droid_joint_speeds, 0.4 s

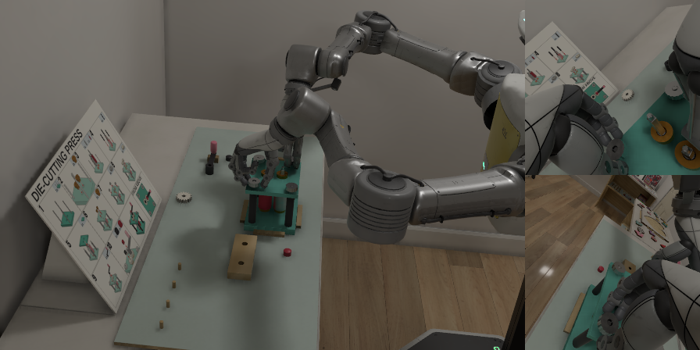R joints 83 56 -67 115 101 -57 -7, 582 -45 140, 1 -1 -100, 14 99 -1, 28, tips 15 30 134, 26 74 136, 7 73 135, -11 44 70. L joints 85 53 -74 116 60 -73 73, 665 75 141, -2 -1 -100, -97 24 1, 27, tips 15 -29 134, 26 -72 136, 7 -73 135, -11 -43 70. Torso joints 586. Base. Camera 562 1414 958, 6 -86 -51, -99 -10 5

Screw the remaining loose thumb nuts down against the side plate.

[0.01, 0.05, -0.06, 0.09, -0.12, 0.10, 0.22, 0.93, 0.001, 0.011, -0.002, 0.001, -0.009, -0.002, 0.000, -0.006, 0.000, 0.000, 0.000, 0.000, -0.03, 0.02, 0.04, 0.01, 0.01, 0.06, -0.15, 0.93, 0.001, -0.012, -0.005, 0.001, 0.008, -0.003, -0.001, 0.005, -0.003, 0.000, 0.000, -0.003, 0.002, 0.000, 0.000, 0.000]
